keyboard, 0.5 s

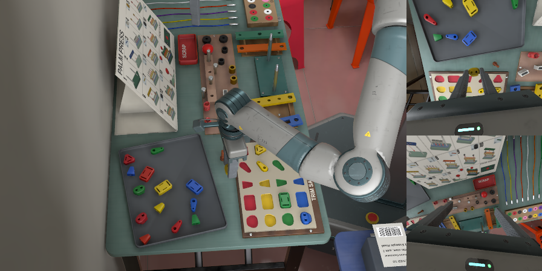R -16 1052 1276, 0 100 0, 32 0 95, 128. L 54 1235 821, -1 100 0, -21 0 98, 34. Camera 2029, -1 80 60, 100 2 0

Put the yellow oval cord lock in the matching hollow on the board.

L> d55 s68 e4 x4
